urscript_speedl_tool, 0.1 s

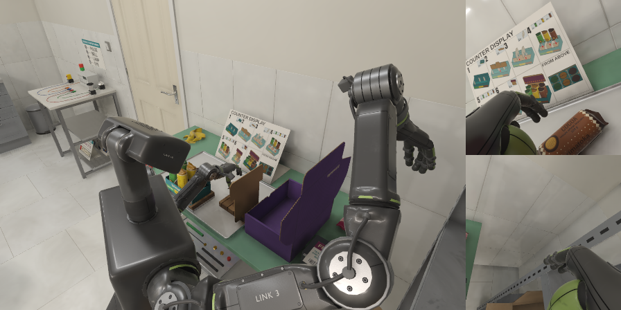R 333 351 489, 0 100 0, 96 0 27, 96, tips 15 -12 123, 21 106 124, 4 106 125, -12 107 122, -28 105 102. L -7 832 1078, 30 93 23, -44 35 -83, 67, tips 15 -6 124, 24 -88 126, 6 -88 126, -10 -40 66, -22 -39 60. Base. Camera 1732, -1 54 84, 100 2 0

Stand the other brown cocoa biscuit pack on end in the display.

speedl(in_tool([0.000, 0.000, 0.000, 0.00, 0.00, 0.00]), a=5) # right
rq_move(0) # right
set_thumb([0.000, 0.000, 0.000]) # right
set_index([0.000, 0.000, 0.000]) # right
set_middle([0.000, 0.000, 0.000]) # right
set_ring([0.000, 0.000, 0.000]) # right
set_little([0.000, 0.000, 0.000]) # right
speedl(in_tool([0.022, -0.010, 0.005, -0.17, -0.10, 1.20]), a=5) # left
rq_move(78) # left
set_thumb([0.000, 0.000, 0.000]) # left
set_index([0.000, 0.000, 0.000]) # left
set_middle([0.000, 0.000, 0.000]) # left
set_ring([0.000, 0.000, 0.000]) # left
set_little([0.000, 0.000, 0.000]) # left
set_base([0.000, 0.000, 0.00])
